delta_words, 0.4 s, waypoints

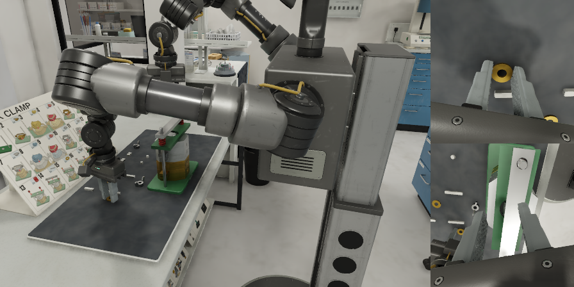R -145 310 939, 0 100 0, 99 0 10, 38. L -307 536 766, 0 100 1, -88 0 47, 23. Base. Camera 1386, 0 43 90, 100 0 0

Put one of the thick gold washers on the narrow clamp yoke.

R left 20 up 1 away 59 ccw 34 L right 31 up 83 away 37 tipaway 0 close 23 B500500500
